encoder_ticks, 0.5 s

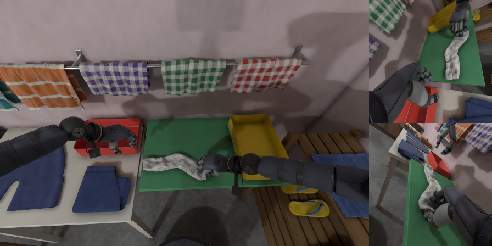R joints 46 47 -92 98 68 -15 -19, 429 -92 837, 8 18 -98, 40 90 19, 21, tips 15 31 123, 21 67 125, 4 68 125, -13 66 122, -28 67 109. L joints 45 63 -68 104 78 -41 -19, 488 239 944, 0 0 -100, -61 79 0, 38, tips 15 -21 124, 21 -74 125, 4 -73 125, -13 -74 121, -28 -75 109. Torso joints 828. Base. Head 0 50. Camera 127 0 1535, 64 0 -77, 0 -100 0
2574,2587,1000,3165,2825,1880,1835,21,15,31,123,21,67,125,4,68,125,-13,66,122,-28,67,109,2565,2763,1274,3231,2938,1580,1835,38,15,-21,124,21,-74,125,4,-73,125,-13,-74,121,-28,-75,109,828,0,0,2048,2048,2618

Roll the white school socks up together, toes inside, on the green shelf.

2597,2585,950,3148,2918,1949,1754,0,17,56,115,21,53,121,4,59,123,-13,62,122,-28,64,109,2565,2764,1275,3232,2937,1580,1835,38,15,-20,124,21,-74,125,4,-73,125,-13,-73,121,-28,-75,109,828,0,0,2048,2049,2618
